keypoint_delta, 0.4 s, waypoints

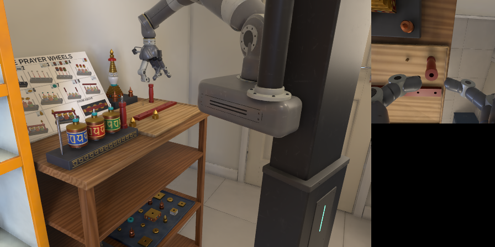R -168 278 1400, 2 100 2, 50 -3 87, 37, tips 0 -31 158, 30 123 159, 0 29 160, -30 118 163. Base. Camera 396, 1 34 94, 100 -2 0

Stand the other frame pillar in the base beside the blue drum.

R500502499499500502499499502t500499500i500503498m500500500r500503497
